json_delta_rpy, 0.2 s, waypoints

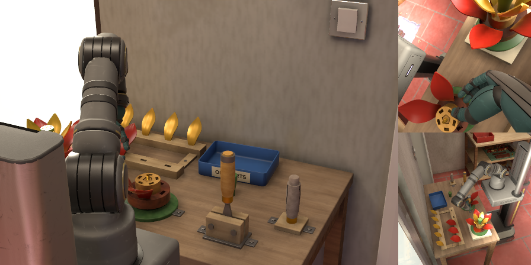R 385 167 919, -45 -80 -40, -19 53 -83, 20, tips 13 23 105, 18 55 105, 3 55 105. Base. Camera -697 -588 1592, 80 41 -43, 45 -89 -1

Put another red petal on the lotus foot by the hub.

{"arm": {"position": {"x": 16.5, "y": -0.7, "z": 1.7}, "rotation": {"roll": -1.0, "pitch": 0.6, "yaw": -23.0}, "thumb": {"thumb_x": -0.4, "thumb_y": 0.4, "thumb_z": 0.2}, "index": {"index_x": -0.1, "index_y": -0.6, "index_z": -0.7}, "middle": {"middle_x": -0.3, "middle_y": 0.3, "middle_z": 0.0}}, "base": {"forward": -0.1, "left": 0.0, "turn_left": 0.0}}
